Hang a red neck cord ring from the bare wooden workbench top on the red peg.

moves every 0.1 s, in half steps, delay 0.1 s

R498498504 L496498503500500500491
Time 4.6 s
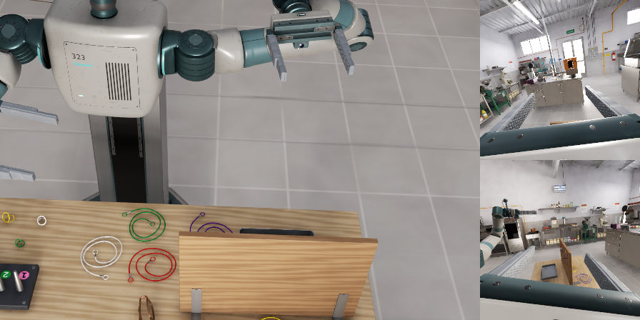C545 R418731490599507484483523404128e323801529 L553695515516507402401505484128e592741627

L491504500502500505500
L483514494504498515486
L470526488508498526500
L459536480509498536485
L457540479510498538500
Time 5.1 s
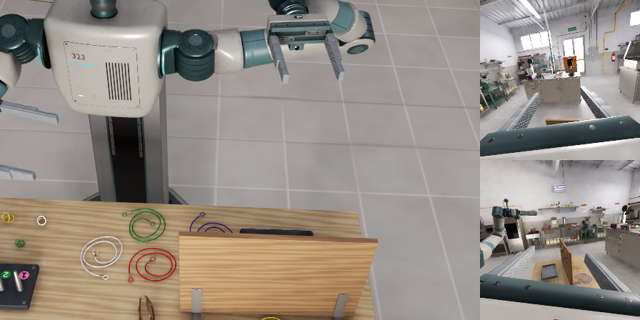C545 R418731490598507484483523404128e323801529 L551698513516511402401497483091e593740623

L460536481510498534500
L467532486509498531500
L469528487508498529486
R496498503 L465534485510496534500
L457540479512496539485
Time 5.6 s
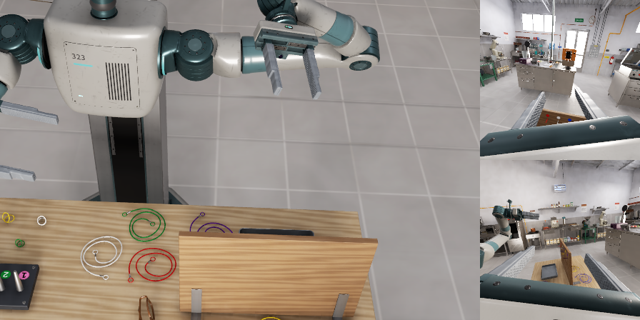C545 R418731490598507484483523404128e323801529 L544705509514522403405475481075e594741606

L449544477514496545500
L442546477514496545486
L443548475516494545500
L444550473516492545493
L445550476515492547500
